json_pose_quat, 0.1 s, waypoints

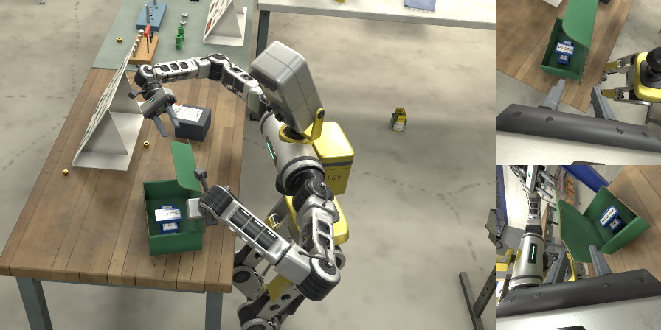R 390 -195 1086, -28 87 -41, 70 -11 -71, 42. L 347 208 1105, 2 -62 -78, -100 -1 -2, 50. Base. Camera 547 1280 2199, -21 -73 -65, -97 22 7
{"right": {"position": [0.390, -0.195, 1.086], "rotation": [0.533, -0.740, -0.399, -0.099], "gripper": 0.042}, "left": {"position": [0.347, 0.208, 1.105], "rotation": [0.225, 0.667, -0.668, 0.239], "gripper": 0.050}, "base": [0.000, 0.000, 0.000]}

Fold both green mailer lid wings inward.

{"right": {"position": [0.378, -0.208, 1.088], "rotation": [0.416, -0.728, -0.521, -0.158], "gripper": 0.046}, "left": {"position": [0.346, 0.208, 1.105], "rotation": [0.223, 0.672, -0.665, 0.238]}}
